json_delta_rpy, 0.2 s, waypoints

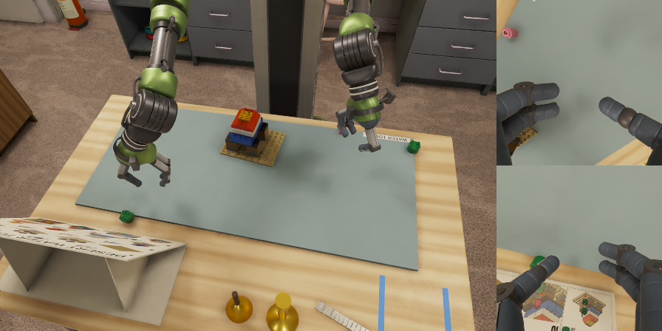R 641 -209 95, 0 0 -100, -38 93 0, 44, tips 0 -31 145, 12 30 146, -12 30 146. L 444 270 120, 1 -1 -100, 80 60 0, 39, tips 0 29 129, 12 -28 130, -12 -27 130. Base. Camera 1065 198 816, -57 -20 -80, -24 97 -6

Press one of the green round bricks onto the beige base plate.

{"right": {"position": {"x": 0.0, "y": 0.1, "z": -0.2}, "thumb": {"thumb_x": 0.0, "thumb_y": 0.5, "thumb_z": 0.1}, "index": {"index_x": 0.0, "index_y": 0.1, "index_z": -0.1}, "middle": {"middle_x": 0.0, "middle_y": 0.1, "middle_z": -0.1}}, "left": {"position": {"x": 9.1, "y": 68.0, "z": -12.7}, "rotation": {"roll": 0.5, "pitch": 0.0, "yaw": 10.0}, "thumb": {"thumb_x": 0.0, "thumb_y": 0.0, "thumb_z": 0.1}, "index": {"index_x": 0.0, "index_y": -0.3, "index_z": 0.1}, "middle": {"middle_x": 0.0, "middle_y": 0.3, "middle_z": 0.0}}}
